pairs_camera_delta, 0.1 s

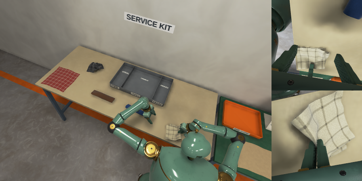R 379 358 1335, -38 48 79, -83 -55 -7, 4. L 145 237 1321, 43 70 57, 40 -71 58, 80. Base. Camera 1287, 7 -62 -78

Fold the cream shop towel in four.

R: position x=+13 y=+11 z=+6 rotation rx=-1.5 ry=+2.9 rz=-2.4 grip=+2 | L: position x=+0 y=+0 z=+0 | base forward=+0 left=+0 turn_left=+0.0
